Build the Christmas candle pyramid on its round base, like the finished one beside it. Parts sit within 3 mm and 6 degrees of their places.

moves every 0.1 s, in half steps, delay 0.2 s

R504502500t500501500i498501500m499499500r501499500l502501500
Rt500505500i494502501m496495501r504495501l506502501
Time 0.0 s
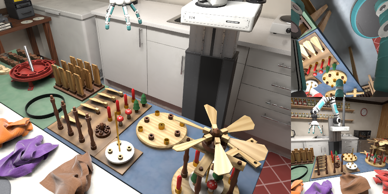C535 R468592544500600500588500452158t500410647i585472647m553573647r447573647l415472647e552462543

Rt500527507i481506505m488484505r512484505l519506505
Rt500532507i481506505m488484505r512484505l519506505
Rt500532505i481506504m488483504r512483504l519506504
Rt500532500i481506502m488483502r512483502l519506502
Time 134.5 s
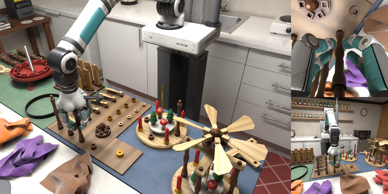C535 R434644413500600501414501450028t500478647i521493647m513518647r487518646l479493647e488532493

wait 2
Rt500503500i497501500m498497500r502498500l503501500
Rt500505500i495502500m497496500r503497500l505502500
Rt500505500i495502500m496495500r503496500l505502500
Rt500505500i494502500m496495500r503496500l505502500
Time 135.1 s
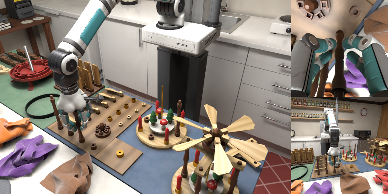C535 R434644413500600501414501450025t500479647i520494647m512517647r488517646l480493647e488532493

Rt500505500i494502500m496495500r503496500l505502500
Rt500505500i494502499m496495499r503496500l506502499
Rt500501500i494502499m499498499r503496500l506502499
Rt500504498i495501497m496494496r503496497l506502497
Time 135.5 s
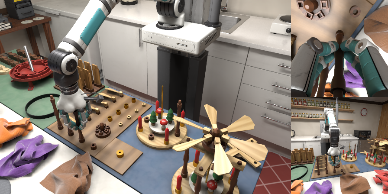C535 R434644413500600501414501450014t500485647i514496647m508512648r491513647l485495647e488532493

Rt500513492i482506488m488483487r511485488l518506488
Rt500522485i471509477m481474477r517476478l529509477
Rt500525482i467511472m479471471r519473473l533511472
Rt500524483i468510473m479472472r518473474
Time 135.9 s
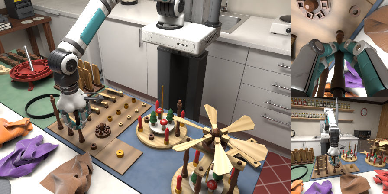C535 R434644413500600501414501450010t500487646i512496647m508510647r492511646l487496647e488532493

Rr518473475l532510473
hold
hold
R500490506
R503482505
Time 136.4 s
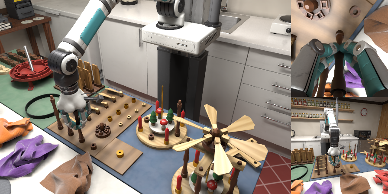C535 R434644413500600501414501450009t500488646i511497646m507510646r493511646l488496646e488532493

R511470505
R524464505
R551470502
R577480501
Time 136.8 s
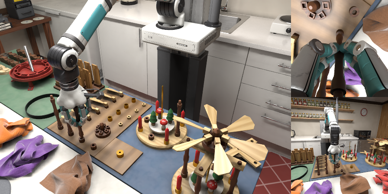C535 R436638414500600501414500450009t500488646i511497646m507510646r493511646l488496646e490528495

R598486501
R606490501
R608492502
R607492504
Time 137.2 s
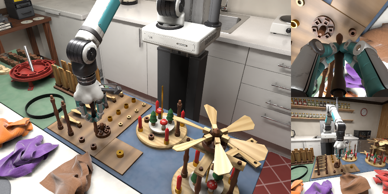C535 R456635413500600501414500450009t500488646i511497646m507510646r493511646l488496646e500519496

R607490504
R608490502
R608492502
R605494503
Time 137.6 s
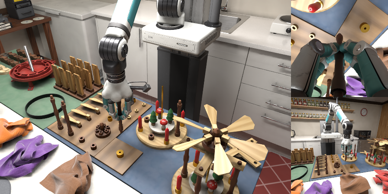C535 R476633413500600501414500450009t500488646i511497646m507510646r493511646l488496646e508513497

R591500503
R572510504
R543518504
R518518503m480472473r517473475l532511473
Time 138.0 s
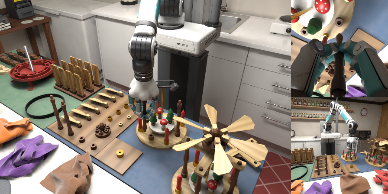C535 R497633413500600501414500450009t500488646i511497646m507510646r493511646l488496646e518509498

R503512503
hold
hold
hold
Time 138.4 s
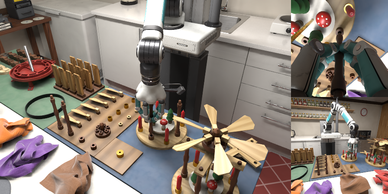C535 R501636412500600501414500450009t500488646i511497646m507510646r493511646l488496646e520510497

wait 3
R501500504
R501502504
R501504502501500498500
hold
R501502504
R501504504
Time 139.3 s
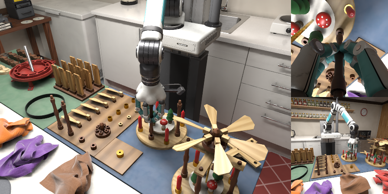C535 R501637412501600501414502450009t500488646i511497646m507510646r493511646l488496646e520511497

R501506504
R499506502
R499506502
R501506504r516472475
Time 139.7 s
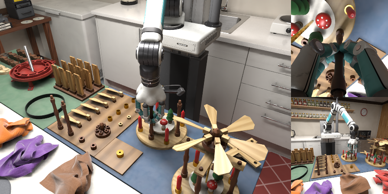C535 R501638412501600501414502450009t500488646i511497646m507510646r493511646l488496646e519511496

R501506504
R501508504
R501510504
R501510504
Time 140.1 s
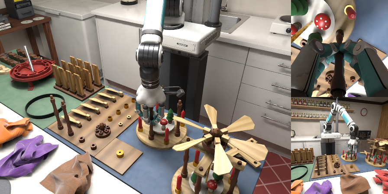C535 R501639412501600501414501450009t500487646i511497646m507510646r492511646l488496646e519512495

R499510504
hold
hold
hold
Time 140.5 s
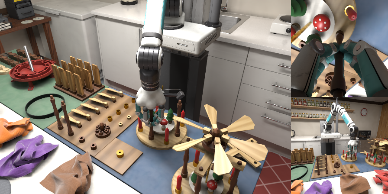C535 R501641412501600501414502450009t500487646i511497646m507510646r492511646l488496646e519513495

Rt500515491i479506486m487482486r511482487l521507485
Rt500503499i496501498m497497498r502497498l504501498
Rt500499500i501500500m500501500r499500500l499500500
hold
Rt500500499i500500499m500500499r500500499l500500499
Rt500500499i500500499m500500499r500500499l500500499
Rt500496499i503499499m502503499r498503499l497499499
Rt500492500i508497500m506507500r495506500l493498500
Ri508497500m505507500
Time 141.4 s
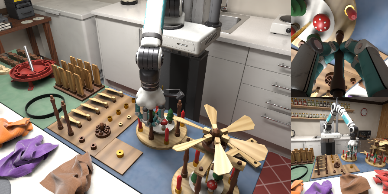C535 R501641412501600501414502450015t500484646i514496646m509512646r491513646l484495646e519513495

Rt500497501i505498501m503504501r498503501l496499501
Rm501501500l499500500
hold
hold
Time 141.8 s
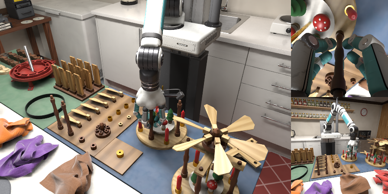C535 R501641412501600501414502450028t500478647i521493647m513518647r487518646l479493647e519513495

R501486502
R501468502
R501442504
R501422504
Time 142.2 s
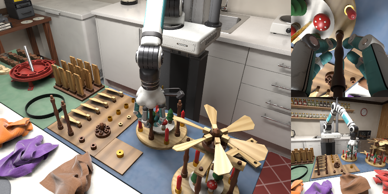C535 R501638412501600501414501450028t500478647i521493647m513518646r487518646l479493646e519511496

R496414505
R488418507
R460436507500498500500
R432454512500494500500
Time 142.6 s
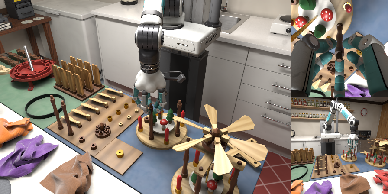C535 R500621413501600501414501450028t500478647i521493647m513518646r487518646l479493646e520505503

R410470516500492500500
R397478518500492500500
R391482519499492502500
R389484518499492502500
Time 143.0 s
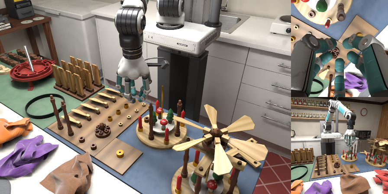C535 R482613415501600501416502445028t500478647i521493647m513518646r487518646l479493646e514504506

R391490519499492502500
R391498519499492502500
R391506519500492500500
R391512519500492500500
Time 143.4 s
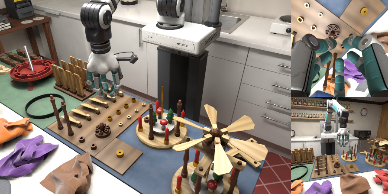C535 R461611418501600500419501441028t500478647i521493647m513518646r487518646l479493646e507506507

R391516519499492502500
R393516519499492502500
R403520518499492502500
R418522516498494501500
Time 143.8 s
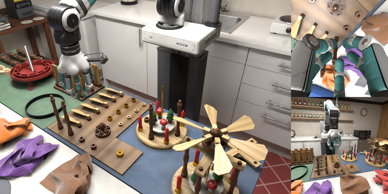C535 R434614421501600501424501435028t500478647i521493647m513518646r487518646l479493646e493515504

R446522514498496501500
R474518509
R493510504
hold
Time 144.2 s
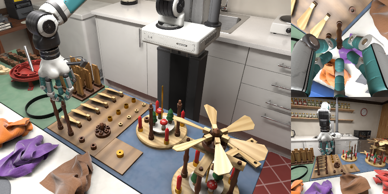C535 R421618423501600500426500433028t500478647i521493647m513518646r487518646l479493646e486521503

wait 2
R503500505
R503502505
R503520505
R501542504
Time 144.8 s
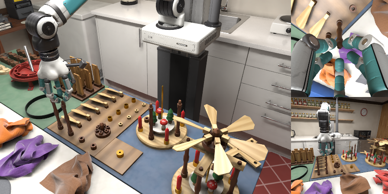C535 R421619423500600500426500433028t500478647i521493647m513518646r487518646l479493646e486522503

R501566504
R501578504
R503580505
R503572505
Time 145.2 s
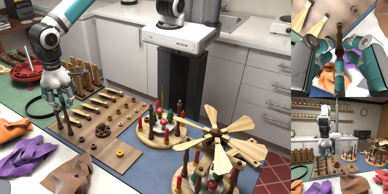C535 R420632423500600500426500433028t500478647i521493647m513518646r487518646l479493646e484527500

R503552505
R501528504
R501512504
hold
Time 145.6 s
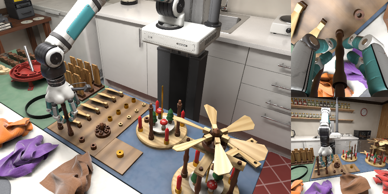C535 R421644423500600500426500433028t500478647i521493647m513518646r487518646l479493646e482532498

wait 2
Rt500504500i496501500m498498500r502497500l503501500
Rt500505500i495501500m497497500r503496500l504501500
Rt500505500i495502500m497497500l505501500
Rt500505500i495502500m497496500r503496500l505501500
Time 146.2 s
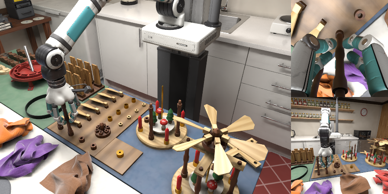C535 R420644423500600500426500433025t500480647i520494647m512517646r488517647l480494647e482532498

Rt500505500i495502500m497496500r503496500l505502500
Rt500506500i494502500m497496500r503496500l505502500
Ri494502500m497496500r503495500l505502500
Rt500505497i493502496m496494496r504494496l506502496
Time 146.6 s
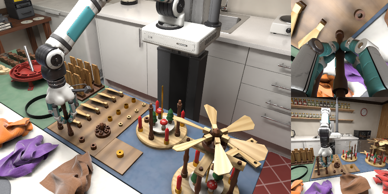C535 R420644423500600500426500433014t500486647i514496647m509513647r491513647l486495647e482532498

Rt500514491i480506486m488483487r512483487l519506487
Rt500523483i470510474m482474476r519474475l529509476
Rt500525481i467511471m481473473r520472472l532510473
Rt500524483i468511473m481473474l531510474
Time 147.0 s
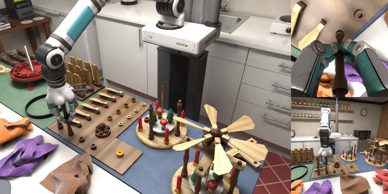C535 R420644423500600500426500433010t500488647i512496647m508512646r492511647l488496646e482532498

hold
Rr519473473
hold
R503494503
R503486503
R507476506
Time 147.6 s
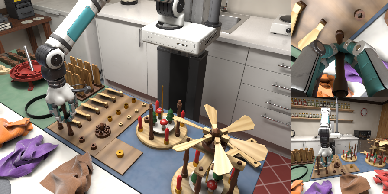C535 R421644423500600500426500433009t500489646i511496646m507511646r492511646l488496646e482532498

R514464508500498500500
R538460511500496500500
R566462515500494500500m482473474l530511475
R588466519500492500500
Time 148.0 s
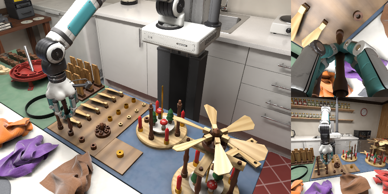C535 R423638424500600500427500432009t500489646i511496646m507511646r492511646l488496646e483529499

R600470520500490500500
R604472521500490500500
R605472524501490498500
R605472524501490498500
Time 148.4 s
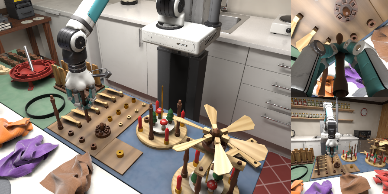C535 R442631427499600500431499428009t500489646i511496646m507511646r492511646l488496646e493515504

R604472523501490498500
R604470523501490498500
R604470521500490500500
R606472522500490500500
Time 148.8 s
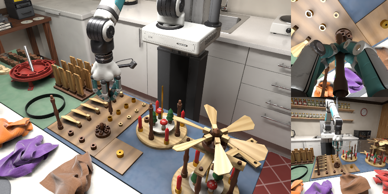C535 R468624432500600500437500422009t500489646i511496646m507511646r492511646l488496646e509501512

R605472524501490498500
R604472523501490498500
R604472523501490498500
R605470524501490498500
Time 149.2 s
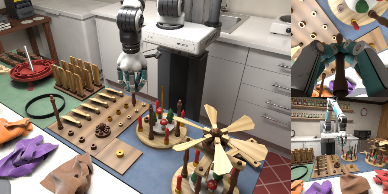C535 R491618436500600500444499417009t500489646i511496646m507511646r492511646l488496646e520494520

R605470524501490498500
R598480522502490501500
R588496519502490501500i469512473m482472474r519472473
R565526514501490498500
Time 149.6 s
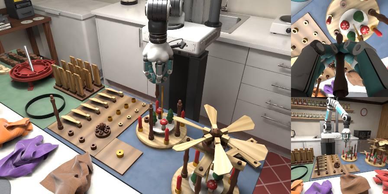C535 R513612440499600500450500413009t500489646i511496646m507511646r492511646l488496646e528490528

R537562510501490498500
R515586506501490498500
R503594503499492498500
R499578504498494499500
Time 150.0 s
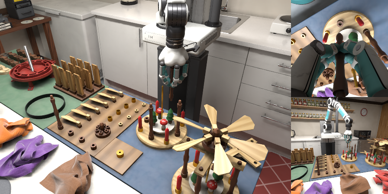C535 R522621442500600501456500410009t500489646i511496646m507511646r492511646l488496646e530491526

R500552506
R501526504
R501510504
hold
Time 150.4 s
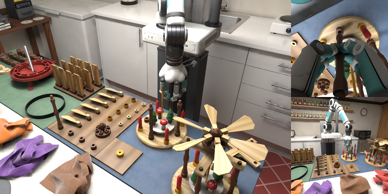C535 R523636442500600500459500409009t500489646i511496646m507511646r492511646l488496646e529496516

hold
hold
Rt500523484l529512476
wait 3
R501502504498500499500
R501506504
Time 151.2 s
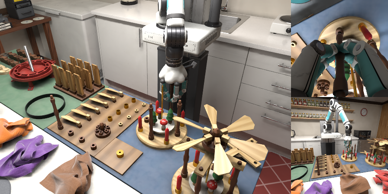C535 R523636442500600500459500409009t500489646i511496646m507511646r492511646l488496646e529496515

R501506504
R501506502
R501506502
R501506504
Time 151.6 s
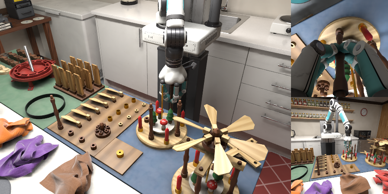C535 R523637442500600499459500409009t500489646i511496646m507511646r492511646l488496646e529496514

R501506504
R501508504
R501510502
R501512502
